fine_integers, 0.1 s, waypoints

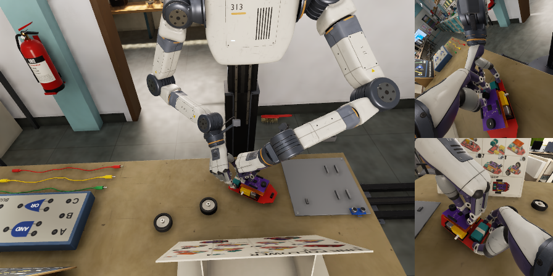R 380 -60 25, 16 51 -84, 96 -27 2, 34, tips 20 14 124, 16 83 125, 6 44 73, -10 40 65, -22 40 58. L 402 -21 68, 0 1 -100, 34 94 1, 0, tips 6 -36 124, 26 -56 125, 7 -45 69, -10 -42 61, -22 -41 55. Base. Camera 932 -108 771, -72 -5 -70, -1 100 -7
38042,-5956,2464,-21773,-16665,-6535,3377,1985,1432,12383,1638,8250,12507,608,4367,7324,-963,4001,6515,-2164,3972,5846,40190,-2129,6789,-5458,-30904,-172,0,557,-3573,12398,2583,-5611,12510,664,-4518,6927,-988,-4216,6102,-2202,-4075,5512,0,0,0

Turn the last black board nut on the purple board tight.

37839,-6057,1533,-21958,-16656,-6167,3168,1510,1537,12395,1536,7898,12504,611,4369,7247,-964,4004,6530,-2148,3972,5850,40331,-2255,6799,-5462,-30858,-252,213,189,-3423,12402,2841,-6009,12504,655,-4531,6764,-989,-4215,6073,-2171,-4076,5476,-4,55,1
